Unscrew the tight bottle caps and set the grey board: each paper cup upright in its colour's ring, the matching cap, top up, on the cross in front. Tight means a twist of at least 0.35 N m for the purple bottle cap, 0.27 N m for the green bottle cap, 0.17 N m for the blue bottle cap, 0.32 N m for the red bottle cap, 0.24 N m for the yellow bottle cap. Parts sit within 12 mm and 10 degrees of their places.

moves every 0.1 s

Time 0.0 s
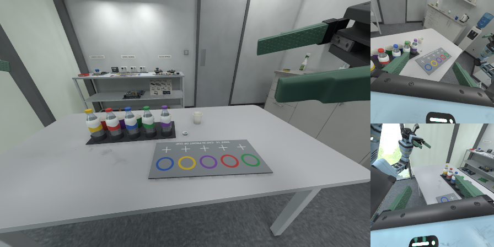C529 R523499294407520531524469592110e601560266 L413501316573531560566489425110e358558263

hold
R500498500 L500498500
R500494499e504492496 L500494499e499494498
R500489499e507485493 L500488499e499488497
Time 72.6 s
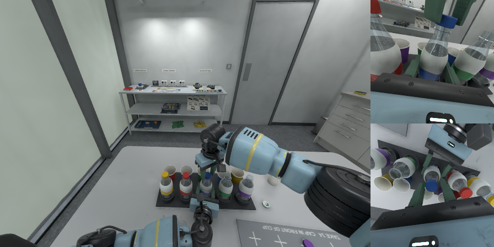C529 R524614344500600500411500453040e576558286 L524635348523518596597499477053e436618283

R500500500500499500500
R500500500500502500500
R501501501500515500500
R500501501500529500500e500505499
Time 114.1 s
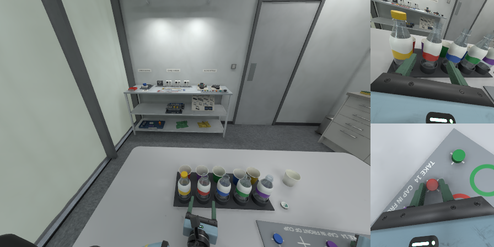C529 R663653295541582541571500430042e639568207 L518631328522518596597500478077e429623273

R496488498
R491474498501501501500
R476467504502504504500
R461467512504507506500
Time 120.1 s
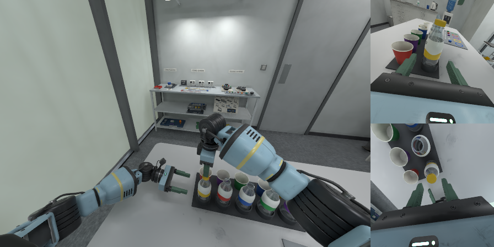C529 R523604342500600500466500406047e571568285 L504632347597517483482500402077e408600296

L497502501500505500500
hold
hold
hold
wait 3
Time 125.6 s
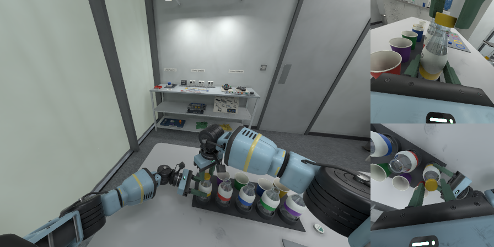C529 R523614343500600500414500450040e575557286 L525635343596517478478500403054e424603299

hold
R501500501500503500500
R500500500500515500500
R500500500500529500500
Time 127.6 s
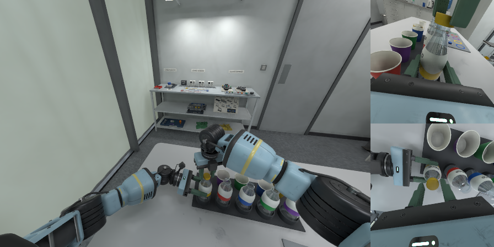C529 R523614343500600500597500522040e574565285 L526635343596517478478500403054e424603299

R500500500500559499500
R500500501500558500500
R500500500500558500500
R500500500500559499500
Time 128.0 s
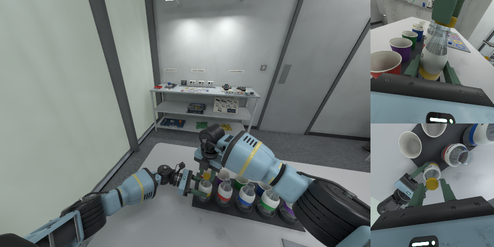C529 R523614343500600500573500431040e573568285 L526635343596517478478500403054e425603299

R500500500500559499500
R500500501501559500500
R500500501501559500500
R500500500500556500500
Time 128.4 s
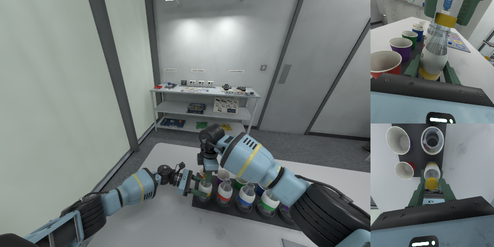C529 R523614343500600501494500400040e572570285 L526635343596517478478500403054e425603299

R500501500500548500500
R501500500500538499500
R500500500500522500500
hold
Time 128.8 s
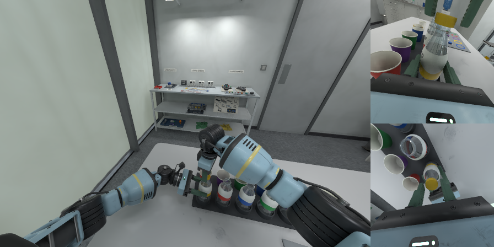C529 R523614343500600501450500413040e571572284 L526635343596517478478500403054e425603299

R500500500500501500500
hold
hold
R500501500500500500460
hold
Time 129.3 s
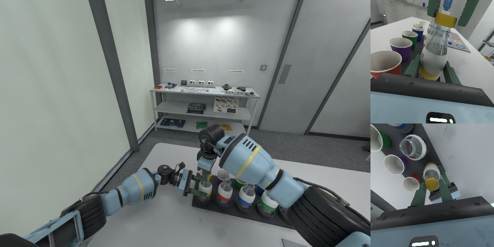C529 R523614344500600501450501414029e571572284 L526635343596517478478501403054e425603299

hold
hold
R500500500499497500500
R500500500499485500500
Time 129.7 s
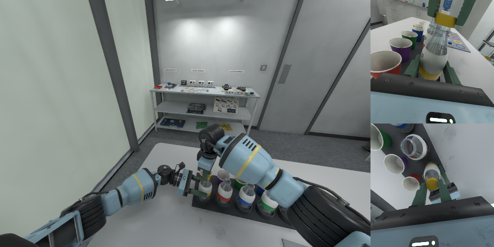C529 R523614344500600500454500411029e571572284 L526635343596517478478500403054e424604299

R500500500499471500500
R500500499499456500500
R500500499499446501500
R500500499499442501500
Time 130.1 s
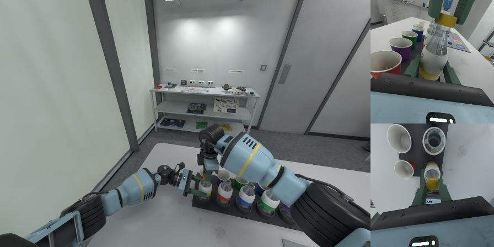C529 R523614343500600500520500402029e572570285 L526635343596517478478500403054e424604299

R500500500499442500500e502497501
R500500500499442500500
R500500500499441501500
R500500500499441501500
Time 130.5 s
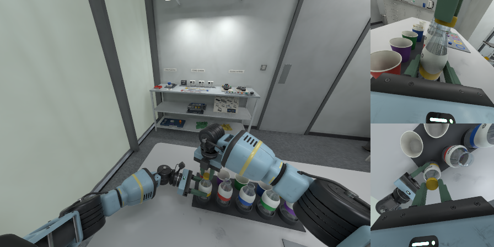C529 R523613343500600501588500452029e574567285 L525635342596517478478500402054e424603299

R500500500499442500500
R500500500499442500500
R500500500499442500500
R500500500499441500500
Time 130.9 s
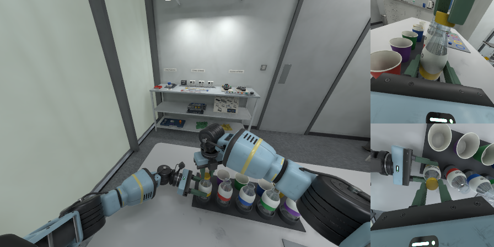C529 R523613343500600501593500536029e574564286 L525635343596517478478500402054e424604299

R500501500499441500500
R500501500499441500500
R500501499499441500500
R500501499499441500500 L501501500500500501500
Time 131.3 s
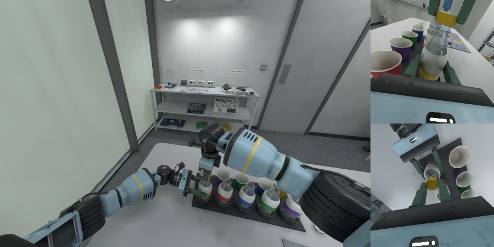C529 R523613343500600501532499595029e575562286 L525635342596517478478500402054e424604299

R500501499499442500500
R500501500499442500500
R499501499499441500500
R499501499499441500500
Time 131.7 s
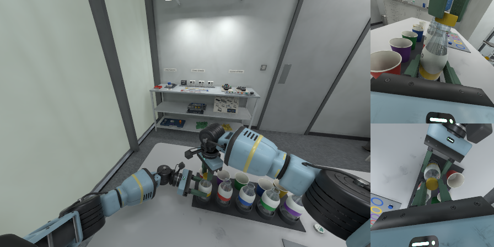C529 R523613343500600501448499586029e575560286 L525635342596517478478501402054e424604299

R500501499499441500500
R500501499499441500500
R500501499499441500500
R500501499499441500500
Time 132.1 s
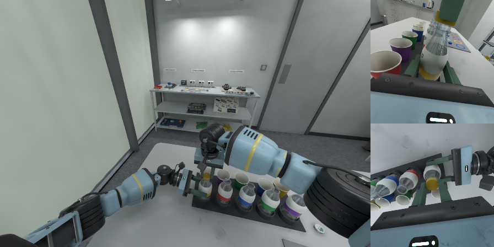C529 R523613343500600501401500515029e576558286 L525635342596517478478501403054e424604299

R500501499499443500500
R500501499499451500500
R500501499499462500511
R500501499499478500500
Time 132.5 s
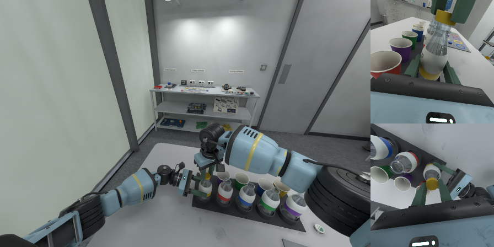C529 R523613343500600500412500452037e576557286 L525635342596517478478500402054e424603299

hold
hold
R501500500500503500510
R501500500500514499500
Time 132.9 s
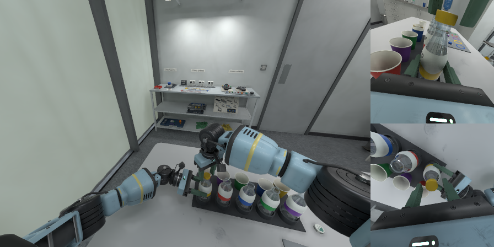C529 R523613343500600500412500453050e576557286 L525635342596517478478500402054e424603299

R500500501500529499500
R500500501500543500500
R500500500500553500500
R501500500500557500500e500506499
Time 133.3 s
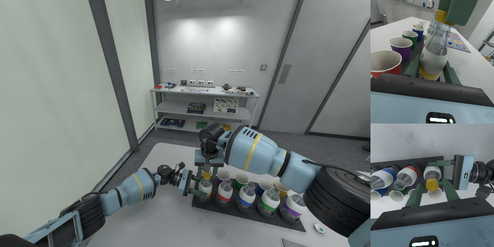C529 R523613343500600500402500518050e575558286 L525635342596517478478500402054e424603299

R500500500501557500500
R500501501503556500500
R500501500505555500500
R500500501508553501500e507509497
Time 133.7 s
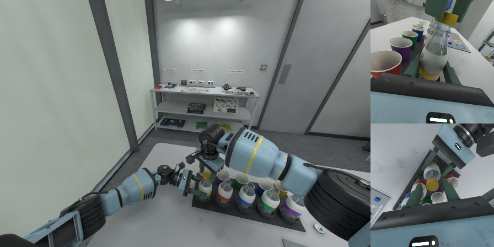C529 R523613343501600505447496585050e577560286 L526635343596517478478500402054e424603299

R500500501510552502500
R500500501512551503500
R501500502514550505500
R500499502516549508500e510514495
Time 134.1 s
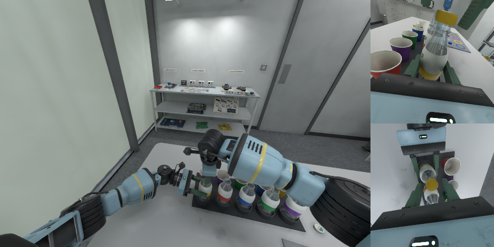C529 R523613344505597522519477595050e581564284 L526635343596517478478500402054e424603299

R500499501517549510500
R500499501517549513500
R500499502518549516500
R500499501518550519500
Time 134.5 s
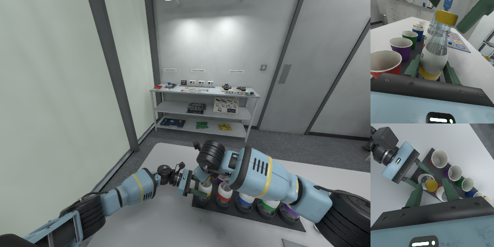C529 R523612344509590543582469549050e584571281 L525635343596517478478500402054e424603299

R500499501518550522500
R500499501516546523490
R500499500513538521500e500512495
R500499500509527516460e502500499
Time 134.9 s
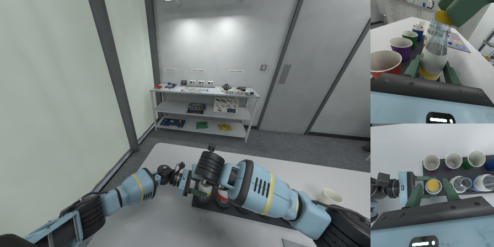C529 R523612345512582556599495486050e584580278 L525635343596517478478500402054e424603299

R501500501504514508460
R501501501501504503460
hold
R500500500500500500460
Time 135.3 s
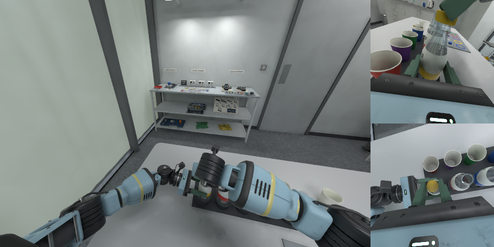C529 R524612345512582556598500479030e584580278 L525635343596517478478500402054e424603299

hold
R499500500500496500500
R499500500499486500500
R498500500499475500500
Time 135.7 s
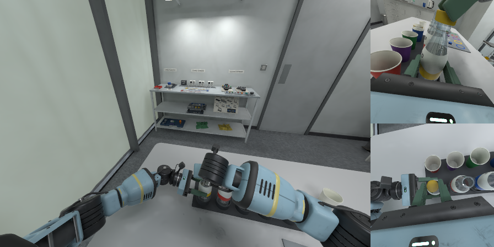C529 R523612345504582557600500493029e587579277 L525635343596517478478500402054e424603299

R498500500500466500500
R497500499500460500500
R497500498499458500500
R497500498499458500500
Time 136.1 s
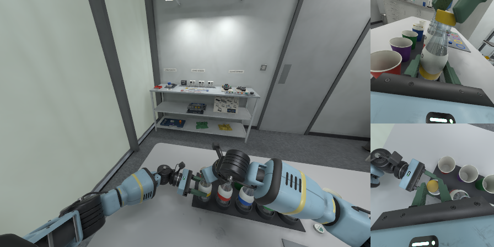C529 R522612345472582550587500549029e598577272 L525635343596518478478500402054e424603299

R498499498500460501500e515484497
R498499498500462501500
R498498498500463501500
R498498498500463500500
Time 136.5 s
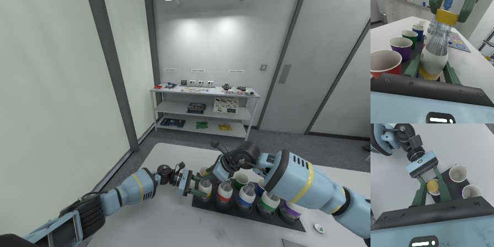C529 R522611344450582528547500588029e602572272 L525635343596518478478500402054e424603299

R498498497500462500500
R498497497499461501500
R499498497499464500500
R501499499500470500500
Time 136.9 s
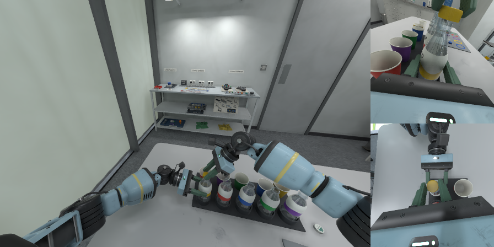C529 R521610343443582497496500600029e593570277 L525635343596518478478500402054e424603299

R501500499500480500500
R501500499500491500500
R501500500
hold
hold
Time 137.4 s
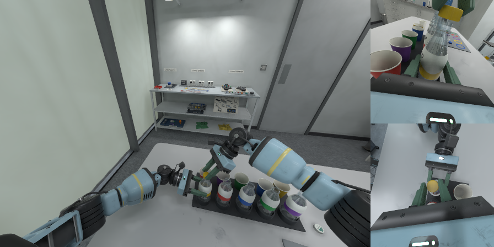C529 R522610343443582490483500599029e589569280 L525635343596518478478500402054e424603299

hold
L500500500500500500500
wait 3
R503488499500502500500 L500500500500500500522
R508478496500507500500 L499500501
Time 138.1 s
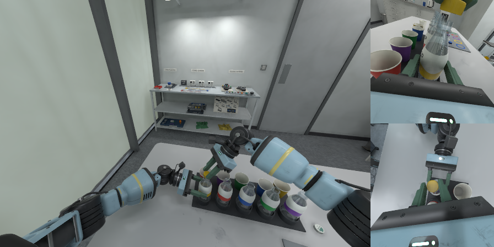C529 R522609342443582491484500599029e590569280 L525635342596518478478500402060e424603299

R521482490500518500500 L494499502
R533493483500527500500 L489498502500500499500
R542500478500534500500 L481497504
R547502475500539500500 L473495506
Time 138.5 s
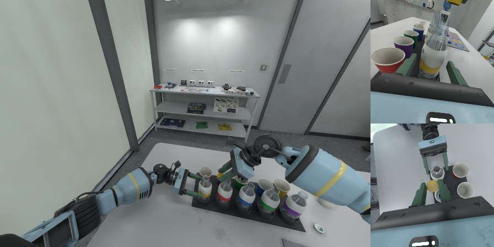C529 R537604335445582517528499596029e610568267 L519634344596517478478500402076e421603299

R550504473500541500500 L469494507
R550504473500541500500 L470495507
R551507474499542500500 L475496506
R551509474499542500500 L481497505
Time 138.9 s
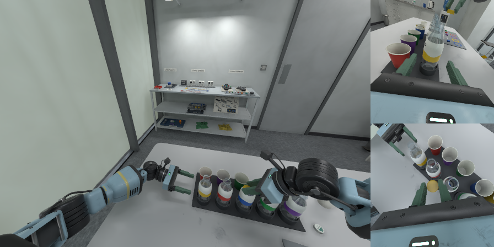C529 R557606325462582543574499568029e629567244 L508632347596517478478500402076e413601298

R551512473499542500500 L489498502
R552515473500542500500 L495499501
R551518473500542500500
R550520473500542500500
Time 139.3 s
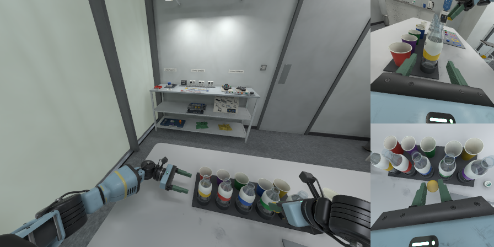C529 R582613311498582558600500504029e636568226 L505632347596517478478500402076e411600298

R550523473500542500500e505502477
R550526472500542499500e503503482
R548528471499542499500e501506487
R547530470499543500500
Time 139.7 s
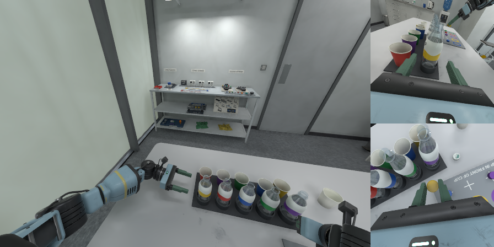C529 R603624299532582548583500445029e638569217 L505631347596517478478500402076e411600298

R547532469500543500500
R546531469500542499500
R543529469500540499500
R539528471500538500500
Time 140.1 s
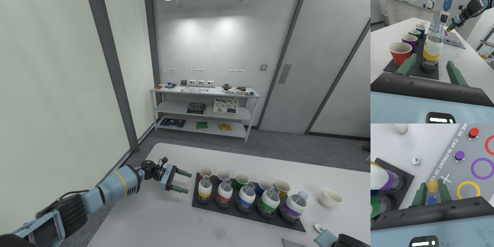C529 R622638285554582521536500407029e637573213 L505632347596517478478500402076e411600298

R531523476500531500500
R522516483499522500500
R512509491499512500500
R505503497
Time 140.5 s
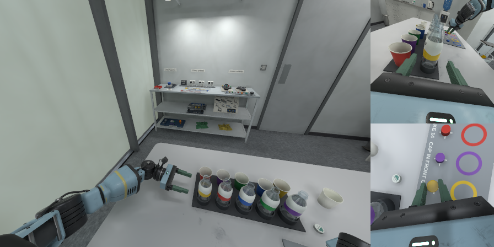C529 R631644279557582505509500400029e636576213 L505632347596517478478500402076e411600298

hold
hold
hold
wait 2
R499508500e499501503
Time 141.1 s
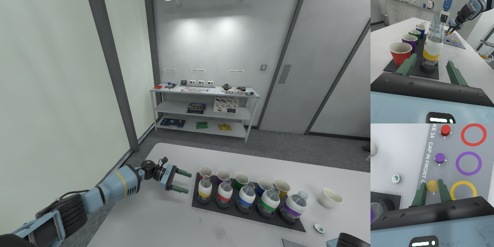C529 R631644279557582505509500400029e636576213 L505632347596517478478500402076e411600298

R499516500e498504504
R499519500
R499518500
R499515500
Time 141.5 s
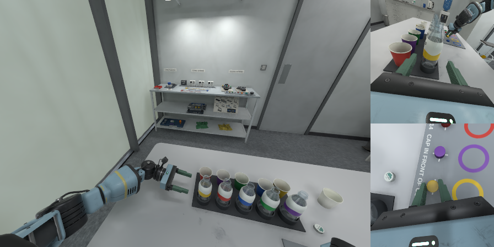C529 R630652279557582505509500400029e635578214 L505632347596517478478500402076e411600298

R500511500
R500506500
hold
R500502500500500500500
hold
R500500500
hold
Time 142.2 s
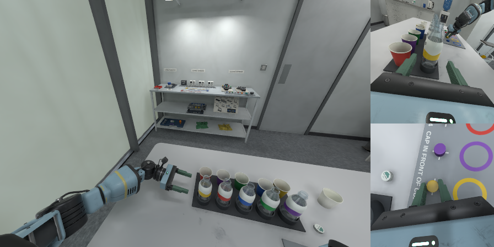C529 R630654279557582505509500400029e634580214 L505632347596517478478500402076e411600298

hold
hold
R500500500500500500515 L496500509501497505500
R500499500 L491500519502493511504
R498492500 L485500530503489517500
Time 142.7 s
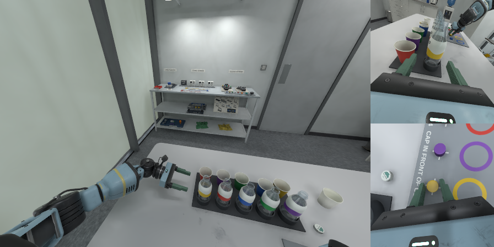C529 R630654279557582505509500400043e634580214 L503632351595525483483500402079e409598299

R495485500 L481501537502486522503
R494482500 L478499542501484526500
R495483500 L476499543500483527500
R498489500 L476499543499483526500
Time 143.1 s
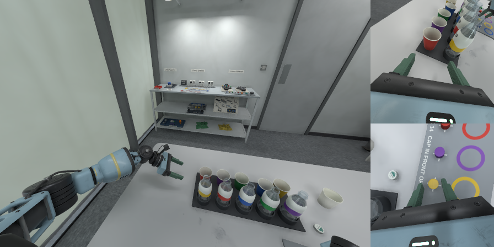C529 R628647279557582506509500400044e635578214 L495632368582557504505499400082e404584306

L477499540498484524504
L481498531497487520500
L486498521497491514500
L492499511498495507500
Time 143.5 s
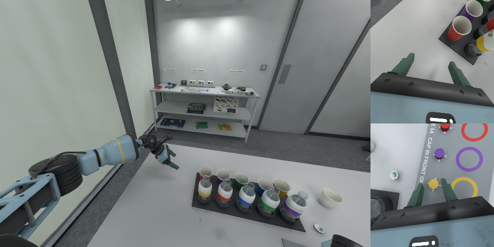C529 R628646279557582505509500400044e635577214 L487631382560579515524500403086e409572313

R499500500
L500500500500499501500
hold
hold
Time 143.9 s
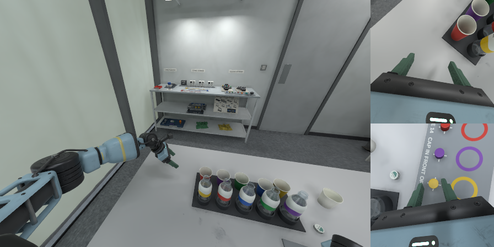C529 R628646279557582505509500400044e635577214 L486631383558580516527500404086e410572313

L500501500 B500500499
B501499494
B502498483
B504497470
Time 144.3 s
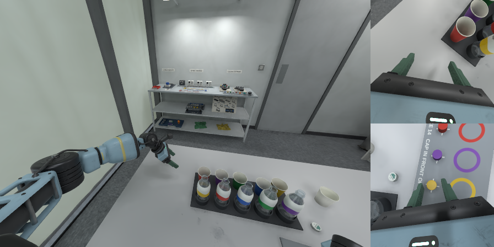C529 R628646279557582505509500400044e636577214 L486631383558580516526500404086e410572313

B505495458
B507493447
B508492438
B508492431
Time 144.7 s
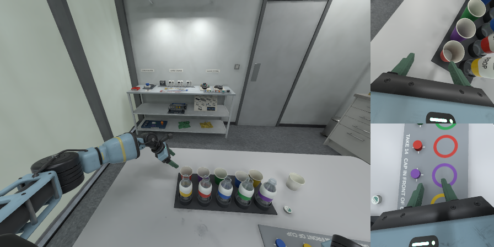C529 R628646279557582505509500400044e636577214 L486631383558580516526500404086e410572313

B508492427
B509491424
B509491424
B509491425
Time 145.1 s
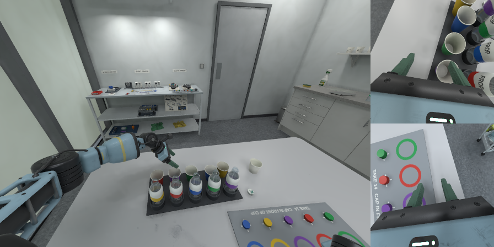C529 R628646279557582505509500400044e635577214 L486631383558580516526500404086e410572313

B509491428
B508492434
B507493443
B506494452
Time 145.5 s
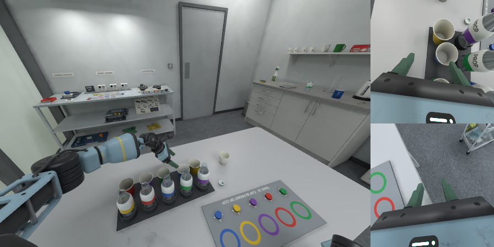C529 R628646279557582505509500400044e635577214 L486631383558580516526500404086e410572313

B505496463
B503497474
B502498487
hold
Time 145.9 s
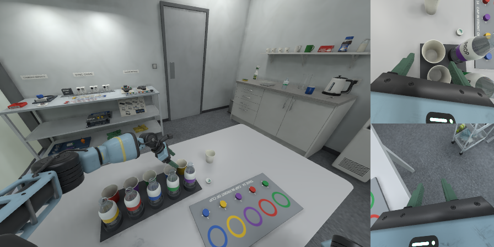C529 R628646279557582505509500400044e635577214 L486631383558580516526500404086e410572313

hold
hold
hold
hold
